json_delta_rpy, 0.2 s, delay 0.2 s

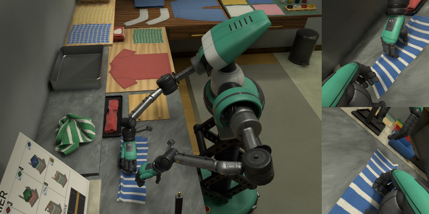R 510 164 15, 1 1 -100, 1 100 1, 49, tips 15 15 124, 21 78 126, 4 78 125, -12 76 122, -27 78 110. L 432 323 109, -8 2 -100, -95 31 8, 45, tips 15 -17 124, 21 -76 125, 4 -76 125, -13 -77 122, -28 -80 110. Base. Camera 440 1083 1210, -6 -75 -66, -100 8 0

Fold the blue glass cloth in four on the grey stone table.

{"right": {"position": {"x": -0.4, "y": -2.2, "z": 0.6}, "grip": 0.24, "thumb": {"thumb_x": 0.3, "thumb_y": 2.1, "thumb_z": 0.0}, "index": {"index_x": 0.0, "index_y": -3.0, "index_z": 0.3}, "middle": {"middle_x": 0.0, "middle_y": -4.3, "middle_z": 0.2}, "ring": {"ring_x": 0.0, "ring_y": -3.6, "ring_z": 0.1}, "little": {"little_x": 0.0, "little_y": -3.7, "little_z": 0.0}}, "left": {"grip": 0.47}}
